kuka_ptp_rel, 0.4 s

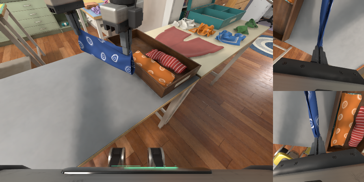R joints 113 7 -93 81 -67 93 18, 420 32 175, 0 1 -100, 83 -56 0, 2. L joints 111 29 -103 55 -74 99 -99, 568 249 174, 0 1 -100, -83 56 1, 2. Torso joints 286. Base. Head 0 53. Camera 115 0 351, 61 0 -80, 0 -100 0

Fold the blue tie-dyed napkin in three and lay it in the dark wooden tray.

R: PTP_REL {A1 -0.02, A2 0.09, A3 -0.01, A4 0.04, A5 -0.03, A6 0.02, A7 -0.05}
R: GRIP(0.0)
L: GRIP(0.0)
SET_base({forward 0.0, left 0.0, turn_left -11.53})
